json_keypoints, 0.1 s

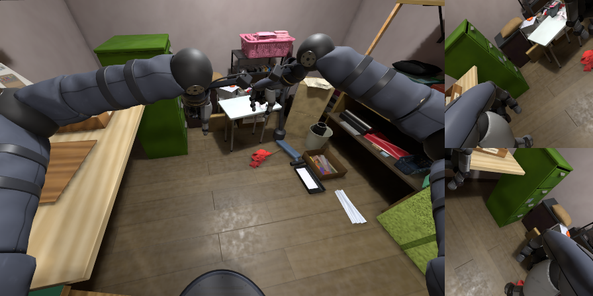R 604 -128 1008, 0 1 -100, 78 62 1, 22, tips 15 21 125, 15 73 126, 7 43 74, -10 40 66, -22 39 60. L 524 55 1006, 0 1 -100, -99 -15 0, 23, tips 15 -20 124, 15 -74 125, 7 -44 75, -10 -40 66, -21 -39 60. Base. Head 0 45. Camera 130 0 1302, 71 0 -71, 0 -100 0
{"right": {"points": [603.7, -128.9, 1128.1, 587.4, -141.4, 1007.9, 620.7, -115.1, 1008.2], "thumb": [14.8, 20.7, 124.6], "index": [15.3, 73.0, 125.7], "middle": [6.5, 43.3, 73.8], "ring": [-9.9, 40.1, 65.9], "little": [-21.5, 39.0, 59.7]}, "left": {"points": [523.7, 54.6, 1126.0, 502.3, 52.1, 1006.0, 544.9, 58.4, 1006.0], "thumb": [14.8, -20.5, 124.3], "index": [15.2, -73.5, 125.4], "middle": [6.7, -43.5, 74.5], "ring": [-9.9, -40.1, 66.2], "little": [-21.1, -38.8, 59.6]}, "base": [0.0, 0.0, 0.000], "head": [0.002, 0.787]}

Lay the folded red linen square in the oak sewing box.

{"right": {"points": [605.5, -129.0, 1127.0, 588.9, -141.6, 1007.0, 622.3, -115.1, 1007.1], "thumb": [15.0, 20.4, 124.6], "index": [15.3, 72.5, 125.6], "middle": [6.5, 43.2, 73.8], "ring": [-10.0, 40.1, 65.3], "little": [-21.4, 39.0, 59.8]}, "left": {"points": [525.1, 54.4, 1125.4, 503.4, 51.9, 1005.5, 546.2, 58.3, 1005.4], "thumb": [15.5, -20.2, 124.3], "index": [15.1, -73.6, 125.3], "middle": [6.6, -43.5, 74.5], "little": [-20.9, -38.8, 59.7]}, "base": [-2.8, 0.0, 0.002], "head": [0.003, 0.787]}
